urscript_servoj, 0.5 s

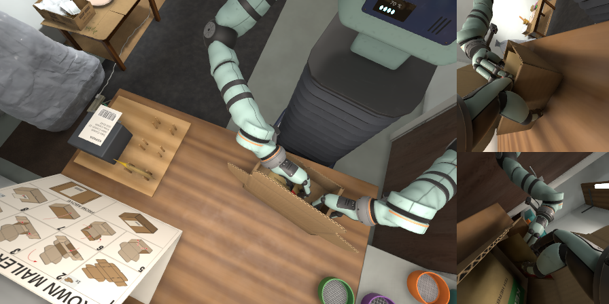R joints 41 36 -52 95 97 -41 -44, 445 10 56, 19 39 -90, 3 91 41, 13, tips 12 26 104, 18 52 105, 4 53 105. L joints 19 18 -17 102 72 -86 -45, 455 104 15, 38 0 -92, 0 100 -1, 6, tips 12 -30 103, 17 -48 103, 3 -50 104. Torso joints 262. Base. Camera 633 -72 662, -27 -20 -94, -56 83 -2
servoj([0.7205, 0.6219, -0.9100, 1.6598, 1.7005, -0.7180, -0.7638]) # right
rq_move(212) # right
set_thumb([0.012, 0.026, 0.104]) # right
set_index([0.018, 0.052, 0.105]) # right
set_middle([0.004, 0.053, 0.105]) # right
servoj([0.3340, 0.3203, -0.3043, 1.7826, 1.2629, -1.5055, -0.7913]) # left
rq_move(235) # left
set_thumb([0.012, -0.030, 0.103]) # left
set_index([0.017, -0.048, 0.103]) # left
set_middle([0.003, -0.050, 0.104]) # left
set_torso([0.262])
set_base([0.000, 0.000, 0.0000])

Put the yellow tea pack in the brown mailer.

servoj([0.7090, 0.6641, -0.8943, 1.6600, 1.7646, -0.7517, -0.8143]) # right
rq_move(170) # right
set_thumb([0.012, 0.019, 0.104]) # right
set_index([0.018, 0.059, 0.105]) # right
set_middle([0.004, 0.060, 0.105]) # right
servoj([0.3341, 0.3151, -0.3057, 1.7573, 1.2514, -1.4930, -0.8109]) # left
rq_move(255) # left
set_thumb([0.014, -0.038, 0.101]) # left
set_index([0.017, -0.045, 0.103]) # left
set_base([0.000, 0.000, -0.0002])
